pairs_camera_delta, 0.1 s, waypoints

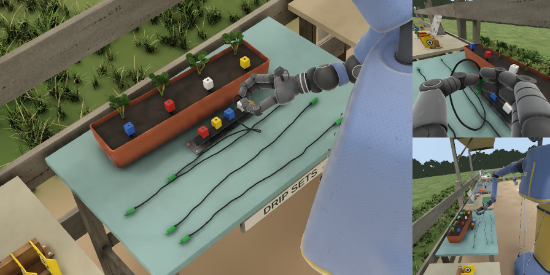R 107 -117 2073, -93 22 30, 3 -75 66, 3, tips 0 -16 159, 15 7 160, -15 12 161. Base. Camera 1622, -10 -67 -73

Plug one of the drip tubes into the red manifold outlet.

position x=-108 y=+45 z=+40 rotation rx=+2.4 ry=-5.9 rz=+16.0 grip=-3 thumb thumb_x=+0 thumb_y=+7 thumb_z=-4 index index_x=+0 index_y=-5 index_z=-3 middle middle_x=+0 middle_y=-7 middle_z=-4 | base forward=+0 left=+1 turn_left=+0.0
